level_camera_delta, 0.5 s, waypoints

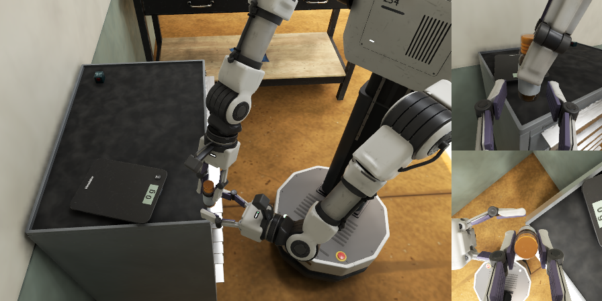R -37 642 407, -19 93 -30, -86 -1 51, 28. L -31 682 397, -90 6 44, 44 0 90, 53. Camera 780, 0 78 63, 100 0 0

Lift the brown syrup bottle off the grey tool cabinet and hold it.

R511501493500500499492 L499500500500500500500
